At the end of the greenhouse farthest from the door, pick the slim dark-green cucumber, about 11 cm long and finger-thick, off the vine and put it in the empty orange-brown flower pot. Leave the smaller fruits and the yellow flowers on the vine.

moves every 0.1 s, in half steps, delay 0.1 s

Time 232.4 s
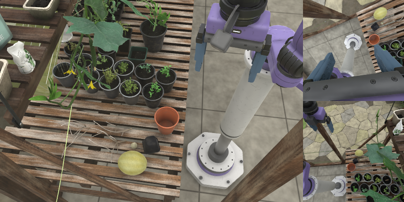C556 R535599333504600493405506532094e594553366

hold
R491508512497504505500
R478518530494510510494
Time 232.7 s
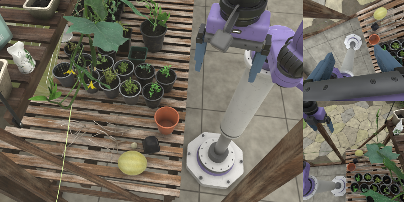C556 R535599333503600492406505532094e594553366

R464528547489516515500
R453536562484520520490
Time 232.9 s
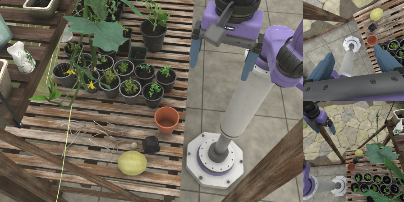C556 R532601337498599489407502537088e595553367

R446540570483524522500
R447540572485524524496
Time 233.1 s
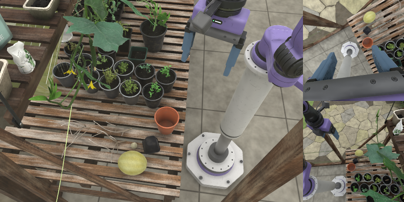C556 R527606344489598483410498545084e598553368

R447540572485524524500
R447538572483524522496
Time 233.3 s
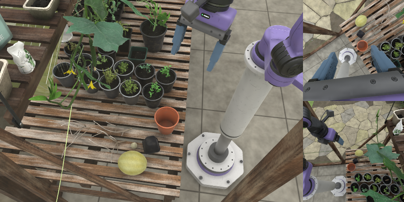C556 R521610352479595479415493553080e600553368

R447538572483524522500
R447540574485524524496
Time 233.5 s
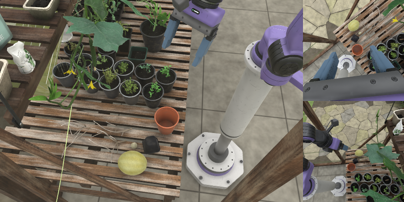C556 R515615360468591474421490561076e600553367

R447538574485524524500
R447538572485524522496
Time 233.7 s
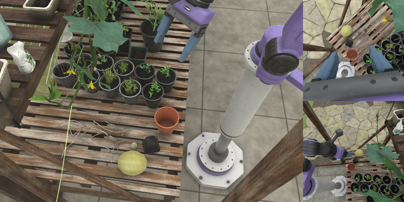C556 R509619369458586472429487569072e597554366

R447538572485524522500
R447536572485524524496
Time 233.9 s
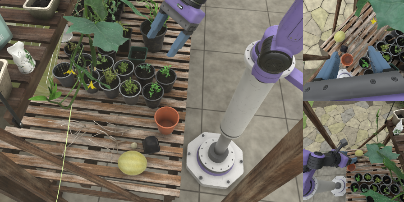C556 R503623377448581471437486576068e592553367

R450532567483524524500
R450530559483524522496
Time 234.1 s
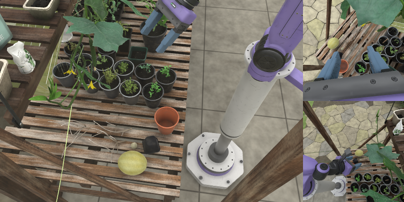C556 R497627384439574472445486582064e585553369

R452526550485524522500
R455522543485524524497
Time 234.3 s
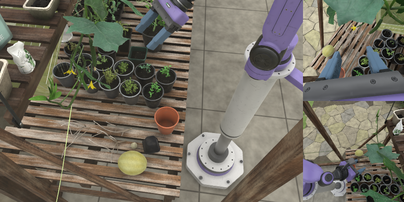C556 R492631391430566473454487588060e578553374

R455520535485524524500
R457516528483524524497
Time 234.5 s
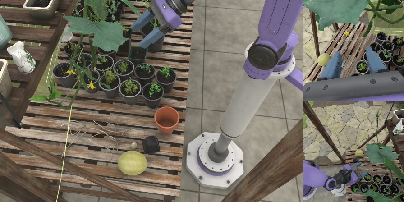C556 R487633395422558476464489593057e572553378

R458512522483524524500
R461510517485524524500e460522524
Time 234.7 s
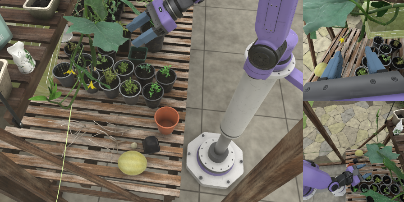C556 R483635397417552479471492595054e566554383

R465508510487522522500
R473504506488520517500
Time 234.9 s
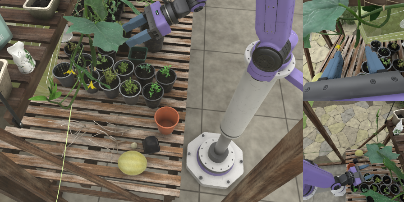C556 R478636399410541485482496598054e561556386

R482502504492514510500
R494500499497504505497
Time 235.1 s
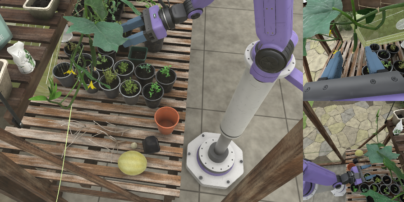C556 R475637400407536490489500599054e558558387

hold
hold
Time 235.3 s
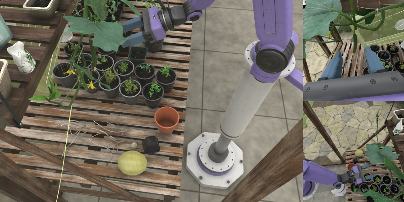C556 R475637400407534490489500599054e557559387

hold
hold
R478508501
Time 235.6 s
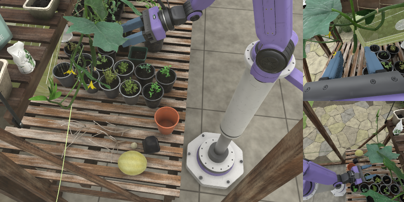C556 R475637400407534490489500599051e557559387

R451518501
R430526498
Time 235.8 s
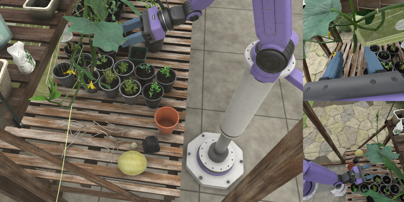C556 R473637400407534490490500599051e555560388

R420530498500502500494
R419530496
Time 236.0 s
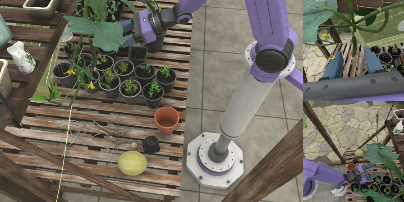C556 R465640400407534490489500599051e549563389

R427528494500500500488
R446520496
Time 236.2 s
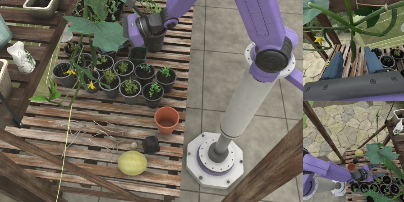C556 R456644400407534491490500600051e542567390

R467512497500500500497
R481506498
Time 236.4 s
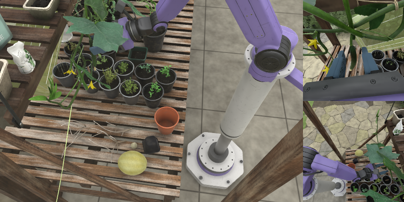C556 R450646399407534490490500599039e537570390

R489502498
R496502499
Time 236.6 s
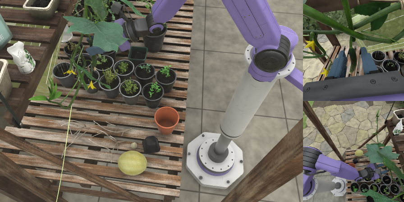C556 R448647399407534490490500599036e535571390

hold
R500500500
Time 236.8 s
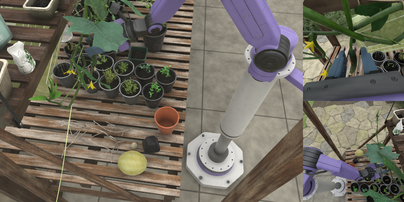C556 R447647399407534490490500599036e535571390

R500500500500500500476
hold
hold
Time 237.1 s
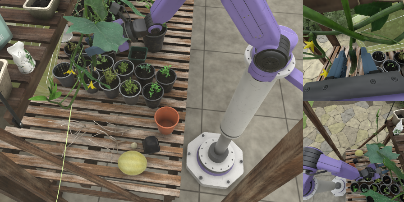C556 R447647399407534490490500599036e535571390

hold
R500500498500500500496
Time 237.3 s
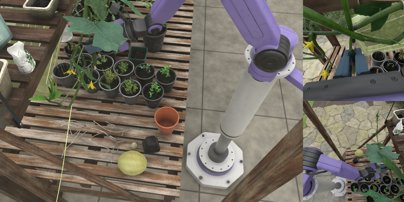C556 R447647399407534491490500600015e535571390

hold
R500500498
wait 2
R500510498
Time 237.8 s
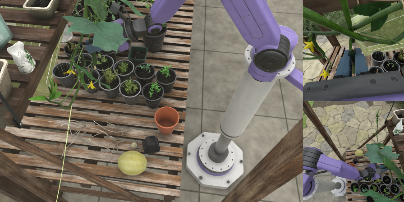C556 R447647399407534491490500600014e535571390

R500520498
R500534500
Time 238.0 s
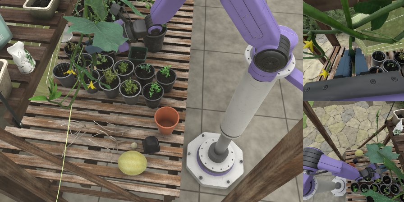C556 R447648399406534491490500600014e534572390

R500538502
R500524502
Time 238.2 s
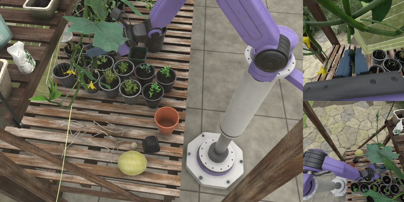C556 R447653399407534491490500599014e532574391

R500508500
hold
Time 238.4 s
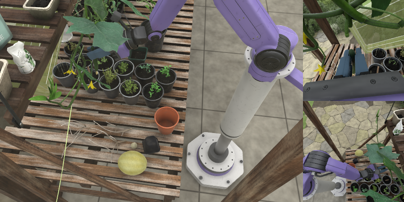C556 R447654399407534491490500599014e531576392

hold
R523508501
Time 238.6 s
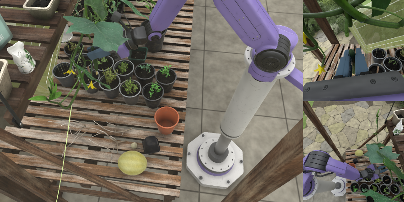C556 R447655399407534491490500599014e531576392

R547516499
R568524493501496498500
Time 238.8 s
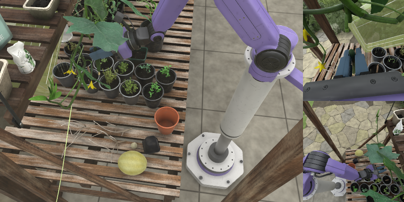C556 R449655399407534491490500600014e531576392

R583526485501494494500
R588524472502492491500
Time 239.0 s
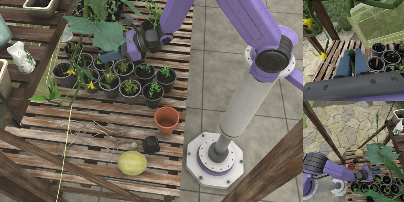C556 R459659398407536489488500599014e533575393

R585522460504490489500
R581520451503488487500e532486487
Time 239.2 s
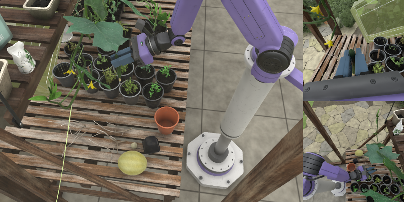C556 R468661394409539487485499599014e536574394

R579516443503486487500e544486476
R581516440503486485500e552486469
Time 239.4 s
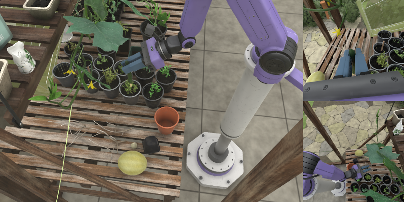C556 R477663389412543483481499598014e539572393

R579516443503486485500e556488469
R577520443503486485500e551494472
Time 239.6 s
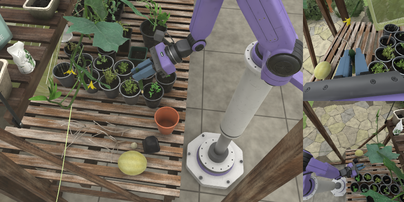C556 R486665382415549479475499597014e545571389

R576528446503488487500e532500478
R569546451503488487500
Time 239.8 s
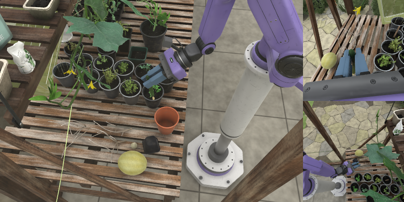C556 R495667376419553475470499595014e551570386

R557560460502490489500
R535560473501494494500
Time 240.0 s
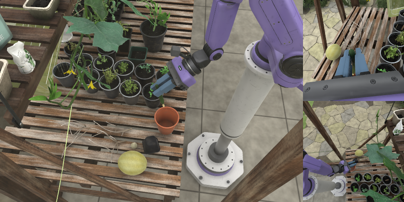C556 R502673371423557472466500594014e551572385

R516552488
R505532497
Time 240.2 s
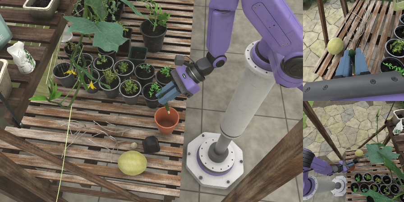C556 R505679368424558471465500594014e547577385

hold
hold
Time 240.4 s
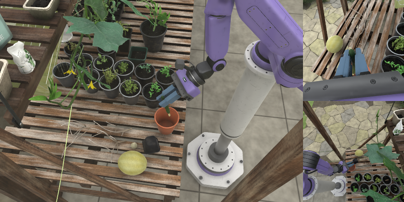C556 R505682368424558471465500594014e544581386

hold
R500520500
R500544500
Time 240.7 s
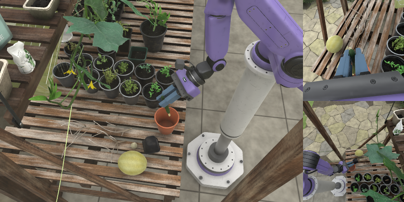C556 R505682368424558471465500594014e544581386

R500564500
R500578502
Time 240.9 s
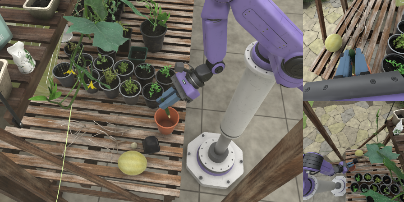C556 R505687368424558471465500594014e540586387

R500576502e457584518
R500566500
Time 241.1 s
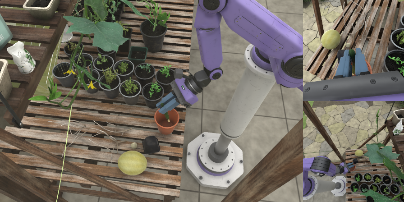C556 R505695368424558471465500594014e536596389

R500550500
R502532500
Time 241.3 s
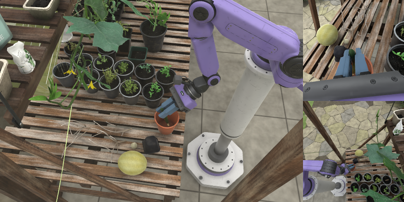C556 R505703368424558471465500594014e532604391

R500518500
R500512500501500498515
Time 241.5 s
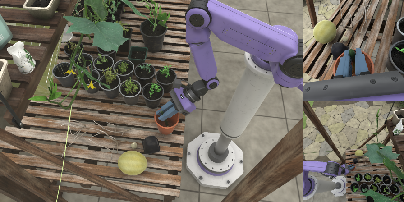C556 R505706368424558471465500594014e531609391

hold
R500500500500500500500
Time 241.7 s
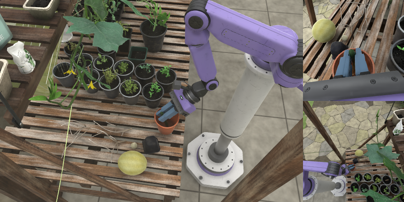C556 R505708368424559471465500594014e530610391

hold
R500500500
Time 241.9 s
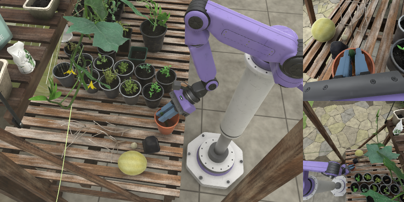C556 R505708368424559471465500594014e530610391

hold
hold
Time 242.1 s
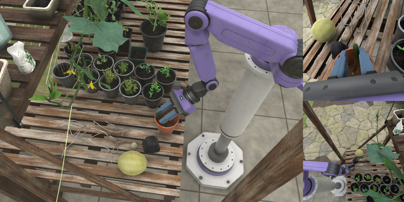C556 R505708368424559471465500594029e530610391

hold
R516482507
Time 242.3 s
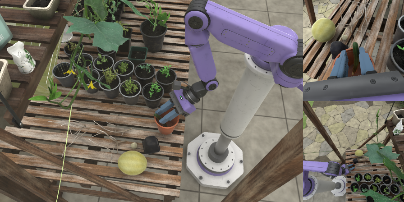C556 R505708368424559471465500594029e530610391

R531460511501500498515
R536438514504500491500
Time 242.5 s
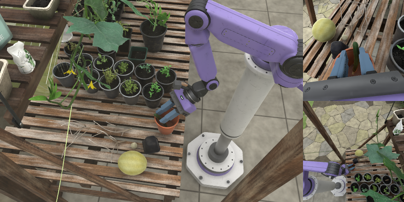C556 R507706369424559471465500594029e531608392

R536424514506500482536
R529424512509500477500e558370476
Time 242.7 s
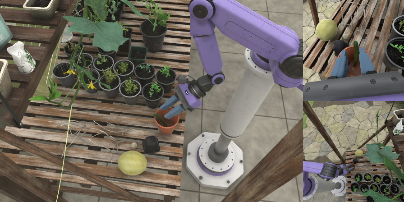C556 R511700370426562472465500594029e534600394

R520430508509498475540e584372448
R515438505507500478517e592392444
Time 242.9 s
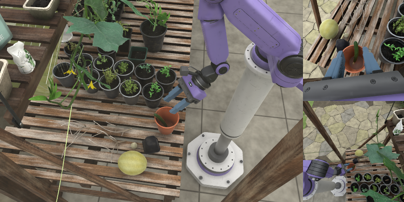C556 R514691372432569475465500594058e540586392

R513450505506500482500e576422456
R509470502505500487500e547456473
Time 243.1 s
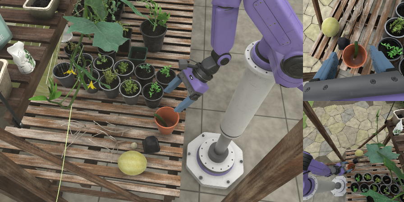C556 R516684372438575476465500593075e550574386

R502488501e518484488
Re504498499
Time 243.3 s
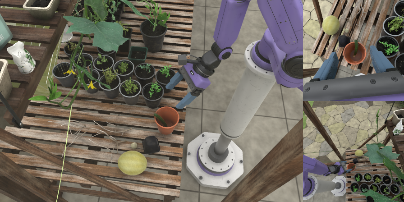C556 R517680373442579478464500593075e556568383

hold
hold
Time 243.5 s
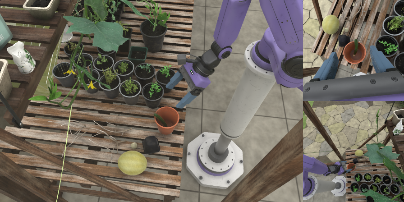C556 R517680373443579478465500594075e557568382

hold
hold
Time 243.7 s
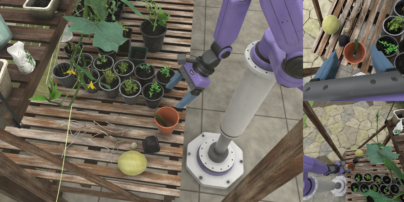C556 R517680373443579478464500593075e557568382

hold
hold
